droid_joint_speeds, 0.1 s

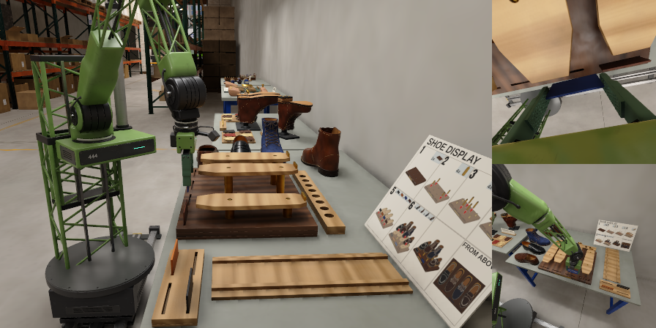R joints 3 36 115 4 32 -55, 754 -31 120, -5 4 -100, 75 -66 -7, 89. Torso joints 594. Base. Camera 1581 -648 467, -66 69 -29, 72 70 1

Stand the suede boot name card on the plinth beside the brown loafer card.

[-0.06, 0.10, 0.18, 0.06, -0.29, -0.01, 0.18, 0.002, 0.000, 0.000, 0.00]
